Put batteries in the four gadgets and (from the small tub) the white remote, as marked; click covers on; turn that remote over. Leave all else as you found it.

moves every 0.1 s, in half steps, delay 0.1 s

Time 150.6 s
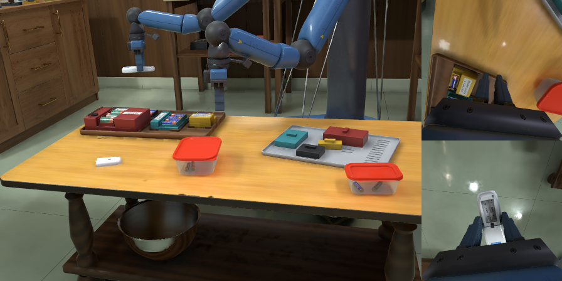C521 R417601758500600500498500400044e496550748 L502602590497600499496499400016e572569622

hold
hold
hold
hold
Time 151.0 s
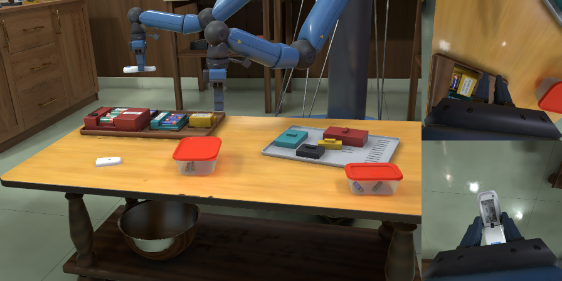C521 R417601759500600500498500400044e496550748 L502602590497600499495499400016e572569622

hold
L519500476497500503540
L540498451496500507540
L558498429496502507540
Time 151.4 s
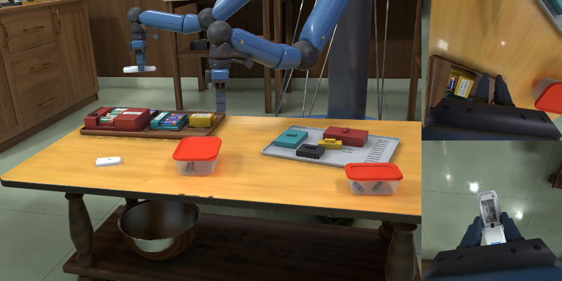C521 R417601759500600500498500400044e496550748 L506602585494600497495497400016e576571621

L569500411495502503540
L575500404496502501540
L578500403498502499540
L578498403499502498538
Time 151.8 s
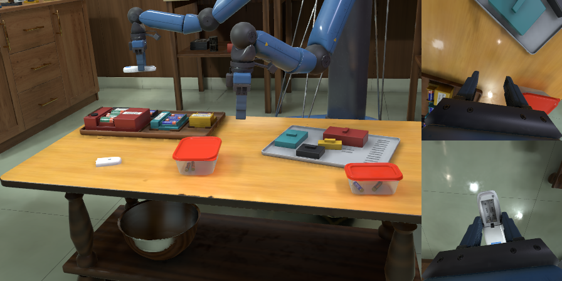C521 R417601759500600500498500400044e496550748 L522602565492600495494495400056e584573615

L576498402499502496500
L576498402497502497500
L578498403
L578498403496502499500
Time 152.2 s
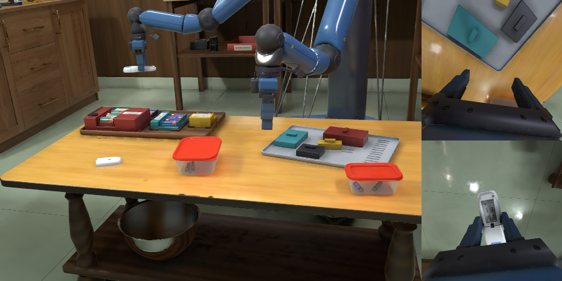C521 R417601759500600500498500400044e496550748 L539602543494600494492494400094e589571605

L575498404494502498500
L575500404494502500500
L578498403494502500500
L578498403494502498500
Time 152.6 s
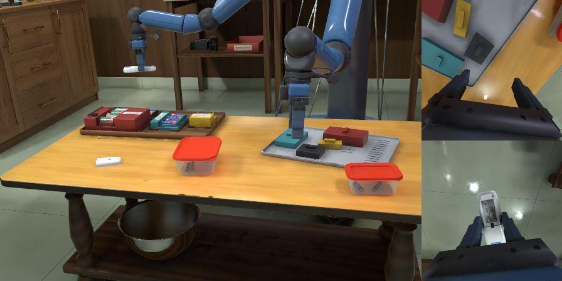C521 R417601759500600500498500400044e496550748 L555602521494599491490490401094e594567595

L578498403
L576498402495500497500
L576498402
L575498404494502498500
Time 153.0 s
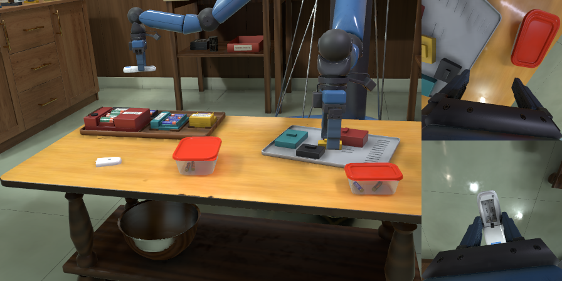C521 R417601759500600500498500400044e496550748 L572602500495599488489488401094e599557581

L572498409494502498500
L559498427495502497500
L541496449
L519498474
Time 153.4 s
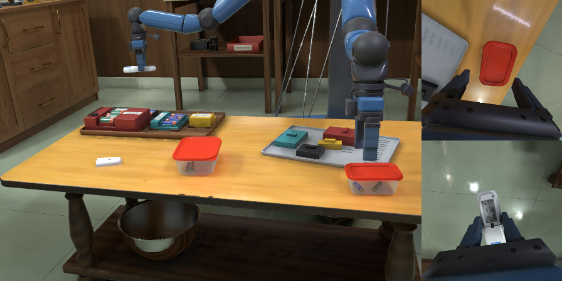C521 R417601759500600500498500400044e496550748 L586601483497599486488485402094e604545570

hold
hold
hold
hold
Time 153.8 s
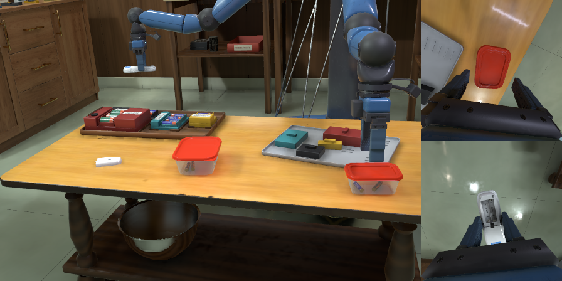C521 R417601759500600500498500400044e496550748 L586601483497599485488485402094e604545570

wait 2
L499520498
L497540495
L498544493
L500536494500498500500
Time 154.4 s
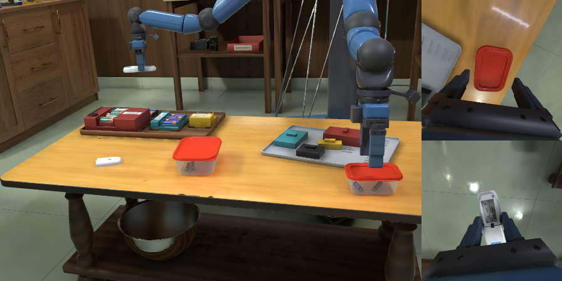C521 R417601759500600500498500400044e496550748 L585607482497599486488485402094e604542568

L499530496
L499526496500500500500
L499514498
hold
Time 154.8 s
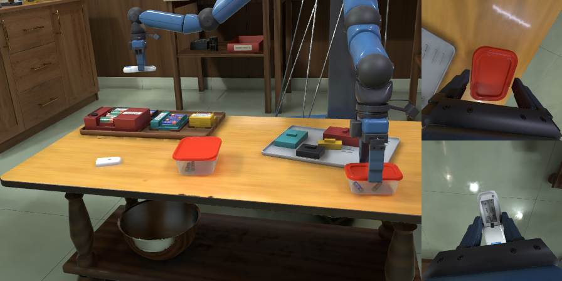C521 R417601759500600500498500400044e496550748 L585614481497599486488486402094e603538566

hold
L500498500500500500492
hold
hold
hold
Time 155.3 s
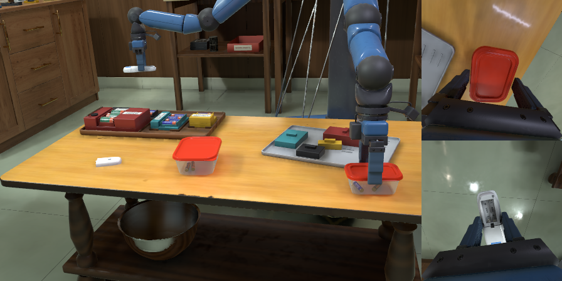C521 R417601759500600500498500400044e496550748 L585614481497599486488486402090e603538566

L502500501500500500492
L502500501500500500492
hold
hold
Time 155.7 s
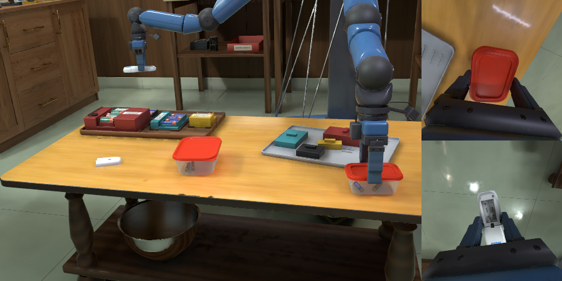C521 R417601759500600500498500400044e496550748 L585614481497599486488486402083e603538566

L500500500500500500492
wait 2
L492472506500498500500
L483448518500494500500
L458452549502486501500
L432466575504478499500
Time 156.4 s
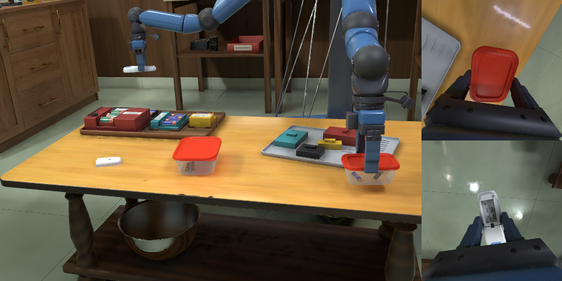C521 R417601758500600500498500400044e496550748 L581606486497599486494486401083e602547572

L421478589504474499500
L417482594504474499500
L415484595504472499500
L415484595504472499500
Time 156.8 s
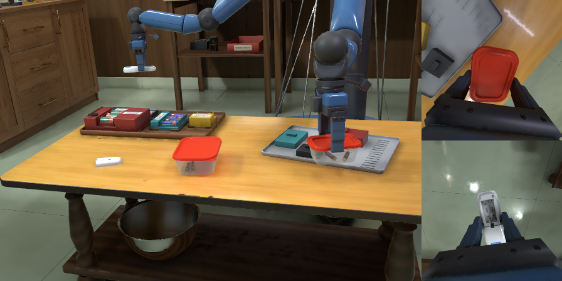C521 R417601759500600500498500400044e496550748 L561601508501599488516488402083e594559585

L415486595504472501500
L415486595502470501500
L415484593501470498500
L415482593501470498500
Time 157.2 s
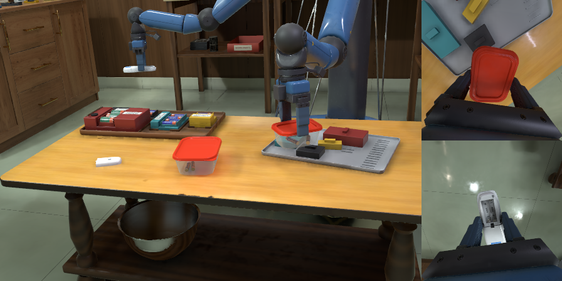C521 R417601759500600500498500400044e496550748 L545598526504599489535488407083e586564596

L415484593495470505500
L416484591489470510500
L415484593489470511500
L416486591491470512500
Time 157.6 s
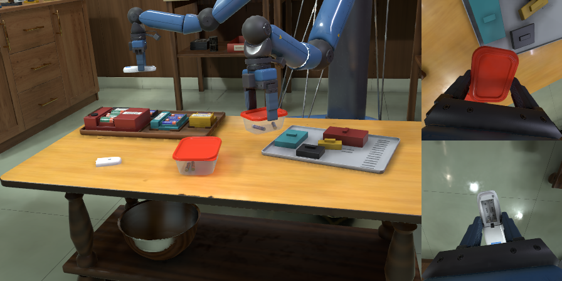C521 R417601759500600500498500400044e496550748 L526594547501599483556485418083e579567607

L424502583498472506500
L436520570504476499500
L462544542509486490500
L488562513512496487500
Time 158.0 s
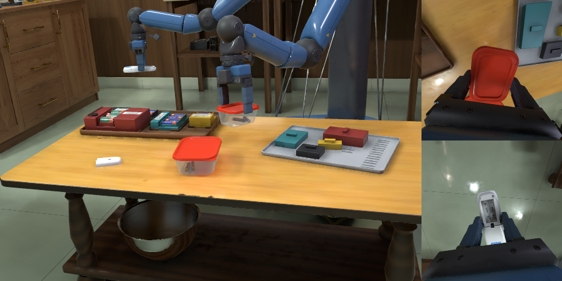C521 R417601759500600500498500400044e496550748 L513599562505599485569485429083e573566613

L500564500508500492500
L502560499
L502546501
L500532500500500500511
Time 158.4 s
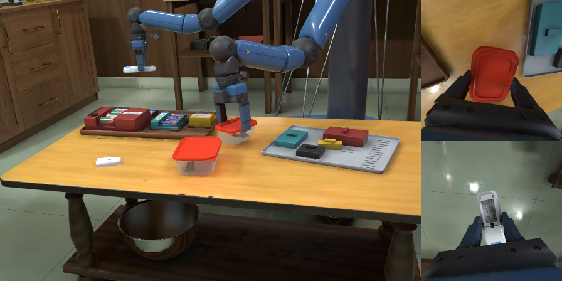C521 R417601759500600500498500400044e496550748 L513612562509599488568485428083e573566613

L500516500
hold
hold
hold
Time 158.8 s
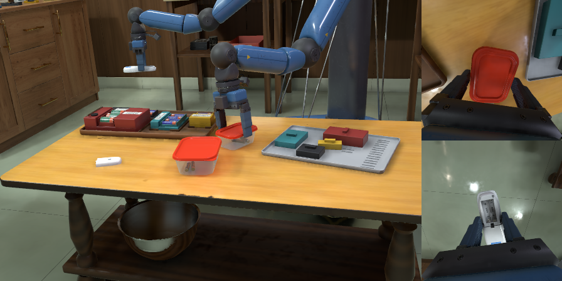C521 R417601759500600500498500400044e496550748 L513614562509599489568485428094e573566613

hold
hold
hold
hold
L500486500
